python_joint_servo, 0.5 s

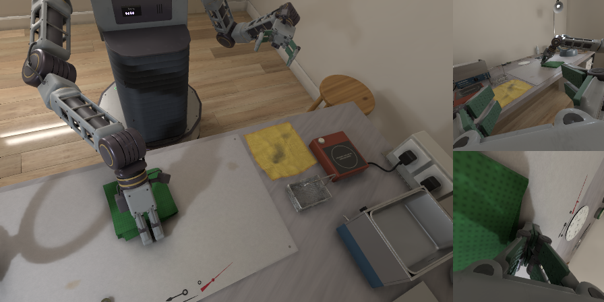R joints 70 15 -48 53 -142 68 -69, 886 -172 18, 63 5 -78, 78 7 63, 0. L joints -13 26 42 134 -82 67 -30, 469 360 153, 76 -65 -7, -63 -76 15, 112. Torso joints 97. Camera 1093 -167 691, -46 33 -82, 38 91 15
right.servo_j([1.223, 0.267, -0.833, 0.919, -2.483, 1.182, -1.206])
right.gripper.move(0.000)
left.servo_j([-0.222, 0.446, 0.738, 2.333, -1.426, 1.162, -0.519])
left.gripper.move(0.112)
torso.move(0.097)

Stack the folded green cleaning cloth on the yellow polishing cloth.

right.servo_j([1.121, 0.399, -0.815, 1.248, -2.467, 1.414, -1.061])
left.servo_j([-0.219, 0.450, 0.737, 2.333, -1.427, 1.161, -0.514])
torso.move(0.095)
